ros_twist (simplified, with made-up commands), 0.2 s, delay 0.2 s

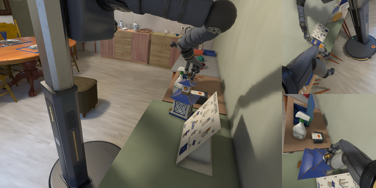R 495 -329 264, 2 1 -100, 96 -26 1, 9, tips 16 35 123, 24 61 125, 6 57 124, -10 43 55, -22 42 51. L 395 295 402, 2 -1 -100, 27 96 0, 36, tips 15 -21 124, 24 -72 125, 6 -72 125, -10 -40 66, -22 -39 59. Base. Camera -371 -740 607, 66 59 -47, 69 -72 6

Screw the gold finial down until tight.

right_twist: {linear: {x: 0.001, y: 0.000, z: -0.006}, angular: {x: 0.02, y: 0.01, z: -2.02}}
right_gripper: {position: 0.000}
right_thumb: {thumb_x: 0.000, thumb_y: 0.000, thumb_z: 0.000}
right_index: {index_x: 0.000, index_y: 0.000, index_z: 0.000}
right_middle: {middle_x: 0.000, middle_y: 0.000, middle_z: 0.000}
right_ring: {ring_x: 0.000, ring_y: 0.000, ring_z: 0.000}
right_little: {little_x: 0.000, little_y: 0.000, little_z: 0.000}
left_twist: {linear: {x: 0.000, y: 0.000, z: 0.000}, angular: {x: 0.00, y: 0.00, z: 0.00}}
left_gripper: {position: 0.036}
left_thumb: {thumb_x: 0.000, thumb_y: 0.000, thumb_z: 0.000}
left_index: {index_x: 0.000, index_y: 0.000, index_z: 0.000}
left_middle: {middle_x: 0.000, middle_y: 0.000, middle_z: 0.000}
left_ring: {ring_x: 0.000, ring_y: 0.000, ring_z: 0.000}
left_little: {little_x: 0.000, little_y: 0.000, little_z: 0.000}
cmd_vel: {linear: {x: 0.000, y: 0.000}, angular: {z: 0.00}}
